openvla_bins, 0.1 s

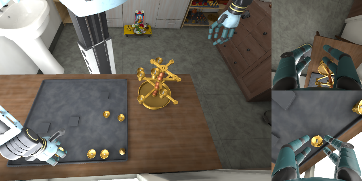R -350 269 553, -5 52 85, 74 59 -32, 37, tips 19 -26 131, 19 27 131, -19 26 131, -19 -26 131. L 414 -265 642, -5 53 85, 25 83 -50, 32, tips 19 24 131, 19 -24 131, -19 -24 131, -19 24 131. Base. Camera 686, 5 -52 -85

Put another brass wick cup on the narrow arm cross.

128 130 131 128 128 128 67 128 129 128 128 127 128 128 126 128 128 129 128 128 128 128 128 128 128 73 128 128 128 128 128 128 128 128 128 128 128 128 128 128 128
